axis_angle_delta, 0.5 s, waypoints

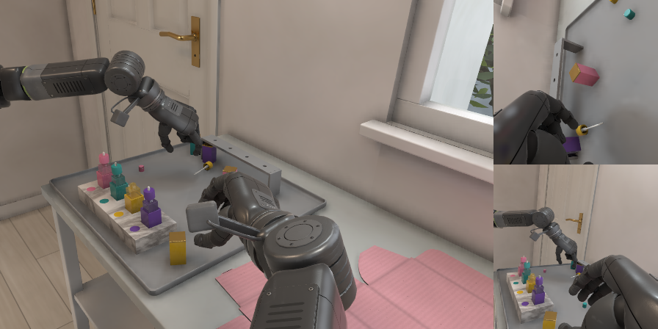R 431 -185 158, -9 71 -70, 66 57 50, 36, tips 15 21 124, 21 72 125, 4 72 125, -12 73 122, -28 75 109. L 643 180 73, 29 30 -91, -65 76 4, 29, tips 15 -17 125, 15 -78 125, 6 -44 75, -10 -40 66, -21 -39 59. Base. Camera 149 -551 472, 62 65 -44, 74 -68 5

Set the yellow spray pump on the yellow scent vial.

right position: 0.0 0.0 0.0; rotation: -0.10 -0.03 -0.99 0.5; gripper: 3.7; thumb: 0.0 0.0 0.0; index: 0.0 0.0 0.0; middle: 0.0 0.0 0.0; ring: 0.0 0.0 0.0; little: 0.0 0.0 0.0
left position: 4.8 -0.7 0.0; rotation: 0.26 -0.55 -0.80 21.1; gripper: 1.6; thumb: 0.0 -0.9 0.0; index: 0.0 1.0 -0.1; middle: 0.0 0.0 -0.1; ring: 0.0 0.0 0.0; little: 0.0 0.0 -0.1
base: 0.0 0.0 0.0
